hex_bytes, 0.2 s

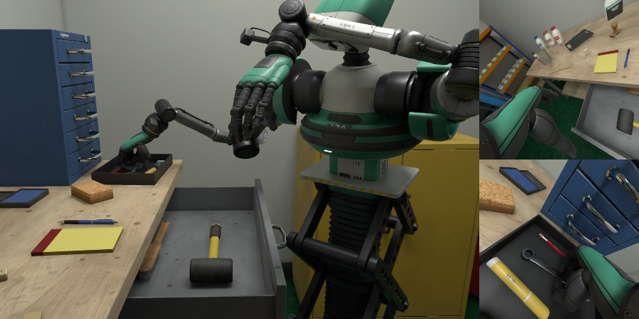R -332 340 1171, 0 100 0, -100 0 0, 3, tips 18 33 106, 18 58 107, 7 43 73, -10 40 65, -21 39 59. L 28 121 706, 0 100 0, 63 0 78, 96, tips 15 12 123, 21 -106 124, 4 -106 125, -13 -107 122, -28 -104 102. Camera 493, 0 25 97, 100 0 0

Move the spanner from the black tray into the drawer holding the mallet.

7FF8017F9800800800FFF8008008008008008008018017F08008007F18018007F1800800800800800800000800800800800800800800800800800800800800800800
